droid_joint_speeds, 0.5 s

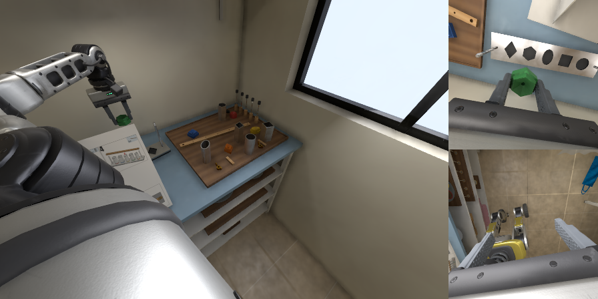R joints -4 131 43 130 -37 86 -124, 248 -203 406, 0 0 -100, 0 -100 0, 110. L joints 103 106 -98 72 -95 93 -132, 216 692 206, 1 0 -100, -99 14 -1, 43. Torso joints 461. Base. Head 43 44. Camera 98 57 539, 53 49 -69, 68 -73 0

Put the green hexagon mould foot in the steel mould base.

[0.02, -0.01, 0.00, 0.02, 0.01, 0.01, 0.01, 0.00, 0.00, 0.01, 0.00, 0.01, 0.00, 0.00, 0.00, 0.71, 0.000, -0.014, 0.000, 0.017, 0.00, 0.00]
